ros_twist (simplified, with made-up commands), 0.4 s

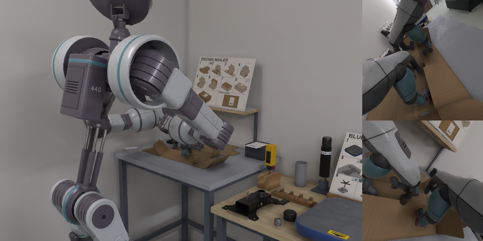R 706 237 39, 25 -7 -97, 92 -30 26, 34, tips 24 21 137, 24 95 139, 9 54 93. L 720 341 13, 11 0 -99, -10 99 -1, 39, tips 22 -17 143, 23 -99 144, 8 -55 93. Base. Camera -731 -1122 637, 69 70 -21, 71 -70 0

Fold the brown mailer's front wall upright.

right_twist: {linear: {x: -0.126, y: -0.021, z: 0.067}, angular: {x: 0.03, y: 0.07, z: 0.00}}
right_gripper: {position: 0.036}
right_thumb: {thumb_x: -0.007, thumb_y: 0.000, thumb_z: 0.001}
right_index: {index_x: 0.000, index_y: 0.000, index_z: 0.000}
right_middle: {middle_x: 0.000, middle_y: 0.000, middle_z: 0.000}
left_twist: {linear: {x: 0.000, y: 0.000, z: 0.000}, angular: {x: 0.00, y: 0.00, z: 0.00}}
left_gripper: {position: 0.038}
left_thumb: {thumb_x: 0.000, thumb_y: -0.003, thumb_z: -0.002}
left_index: {index_x: 0.000, index_y: 0.002, index_z: -0.001}
left_middle: {middle_x: 0.000, middle_y: 0.000, middle_z: 0.000}
cmd_vel: {linear: {x: 0.000, y: 0.000}, angular: {z: 0.000}}
